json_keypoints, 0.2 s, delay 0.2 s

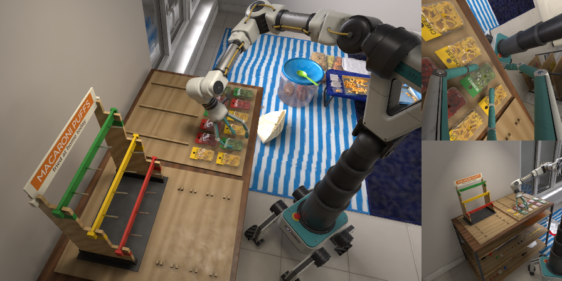R 299 -372 65, -39 41 -82, 34 90 29, 74, tips 0 -43 200, 38 22 200, -38 22 200. Base. Camera 844 189 1020, -37 -50 -79, -83 55 4
{"arm": {"points": [346.3, -420.8, 163.2, 283.0, -413.9, 51.1, 314.8, -329.3, 78.1], "thumb": [0.0, -43.4, 199.8], "index": [37.8, 21.9, 199.7], "middle": [-37.7, 21.7, 199.9]}, "base": [0.0, 0.0, 0.000]}

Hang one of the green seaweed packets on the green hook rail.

{"arm": {"points": [350.6, -421.0, 139.0, 288.3, -408.6, 28.8, 316.8, -333.3, 53.3], "thumb": [0.0, -38.2, 199.8], "index": [33.7, 18.8, 199.7], "middle": [-32.7, 18.7, 199.9]}, "base": [0.1, 0.2, 0.000]}
